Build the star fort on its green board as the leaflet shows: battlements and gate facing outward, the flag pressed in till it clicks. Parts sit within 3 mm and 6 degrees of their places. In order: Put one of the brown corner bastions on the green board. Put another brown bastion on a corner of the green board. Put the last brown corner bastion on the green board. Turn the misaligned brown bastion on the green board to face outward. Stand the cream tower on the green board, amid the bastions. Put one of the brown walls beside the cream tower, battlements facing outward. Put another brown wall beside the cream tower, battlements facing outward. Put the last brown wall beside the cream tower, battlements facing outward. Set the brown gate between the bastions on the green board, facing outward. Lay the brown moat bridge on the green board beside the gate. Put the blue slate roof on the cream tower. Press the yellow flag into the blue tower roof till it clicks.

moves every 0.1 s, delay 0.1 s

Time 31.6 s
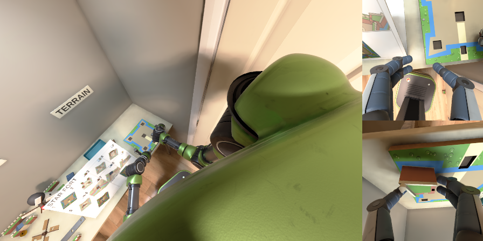C560 R446734359458587525450500413057t500462646i512536646m488536646e529655284 L431726304468591528567500574041t500530646i512471647m488472647e452654192

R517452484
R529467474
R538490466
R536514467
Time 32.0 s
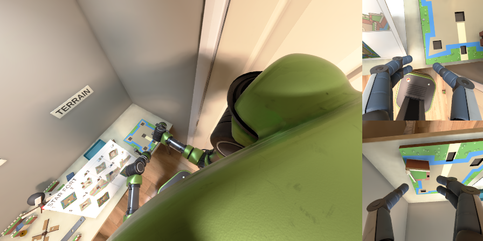C560 R454722352458587525450500413057t500462646i512536646m488536646e540656277 L431726304468590528567500574041t500530646i512471647m488472647e452654192

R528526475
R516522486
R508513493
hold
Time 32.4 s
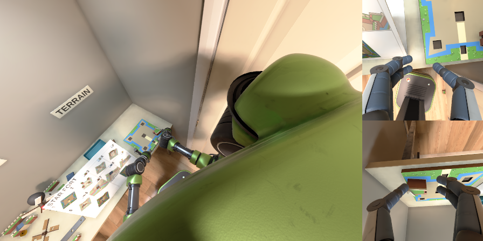C560 R461729346458587525450500413057t500462646i512536646m488536646e545655273 L431726304468590528567500574041t500530646i512471647m488472647e452654192

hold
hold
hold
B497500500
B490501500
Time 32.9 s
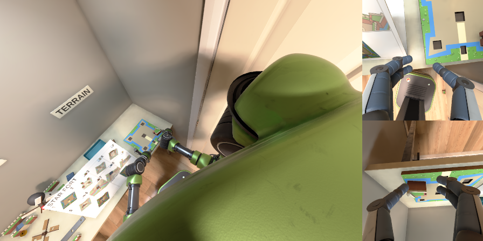C560 R461730345458587524450500413057t500462646i512536646m488536646e546655273 L431726304468590528567500574041t500530646i512471647m488472647e452654192

B479502500
B468502500
B458503501
B449503501
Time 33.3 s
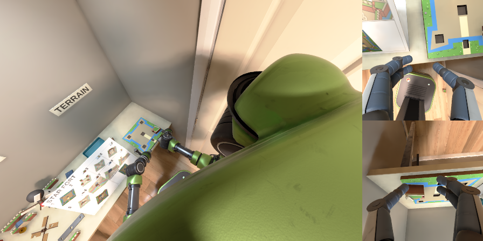C561 R462730344458587524450500413057t500462646i512536646m488536646e548655270 L432726302469591528567500574041t500530646i512471647m488472647e454654189

B442504501
B437504500
L500500500 B434505501
B433505501
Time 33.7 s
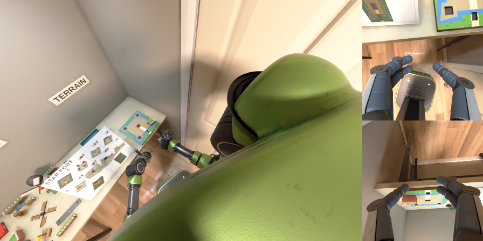C560 R461729345458587525450500413057t500462646i512536646m488536646e546655273 L431726303468590528567500574041t500530646i512471647m488472647e452654192

B433505501
B436504500
B440504500
B447503501
